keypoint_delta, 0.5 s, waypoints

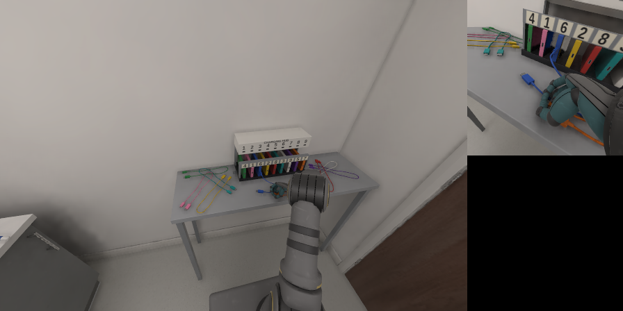R 201 647 532, -51 85 -14, -26 0 97, 0, tips 15 34 88, 18 42 89, 5 37 59. Base. Camera 1504, 0 59 81, 100 0 0

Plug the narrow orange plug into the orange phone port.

R501485500501499496499499505t500508496i500493497m500500495 B500500500
